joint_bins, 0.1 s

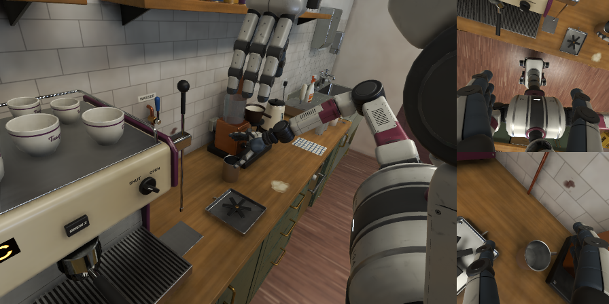R joints 143 63 4 103 4 6 -17, 603 -468 202, 79 13 -60, 47 -75 46, 126, tips 0 -75 145, 23 74 147, 0 74 147, -23 74 147. L joints 163 -1 46 51 -12 -115 129, 387 42 676, 0 0 -100, 0 -100 0, 126, tips 0 76 145, 23 -74 147, 0 -74 147, -23 -74 147. Torso joints 342. Camera 276 436 774, 32 -79 -52, -90 -43 11

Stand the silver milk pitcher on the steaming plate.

124 139 133 136 121 148 149 255 128 128 128 128 128 128 128 128 128 128 128 128 128 128 128 128 128 128 128 255 128 128 128 128 128 128 128 128 128 128 128 128 128
